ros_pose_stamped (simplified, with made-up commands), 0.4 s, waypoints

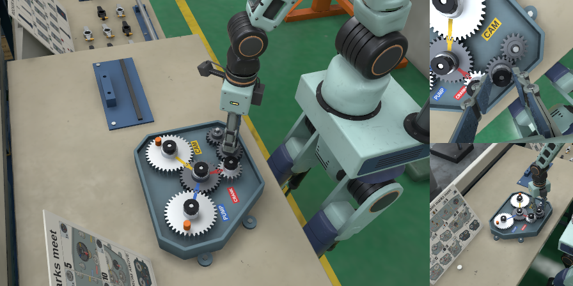R 299 -31 100, 0 0 -100, -55 -83 0, 40. Base. Camera 605 551 828, -27 -60 -75, -94 34 7
pose: {position: {x: 0.2989, y: -0.0315, z: 0.0998}, orientation: {x: 0.958, y: -0.288, z: 0.001, w: 0.001}}
gripper: {position: 0.0402}
base: {forward: 0.0000, left: 0.0000, turn_left: 0.000}

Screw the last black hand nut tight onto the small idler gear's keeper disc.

pose: {position: {x: 0.2990, y: -0.0315, z: 0.0998}, orientation: {x: 0.957, y: -0.291, z: 0.001, w: 0.001}}
gripper: {position: 0.0182}
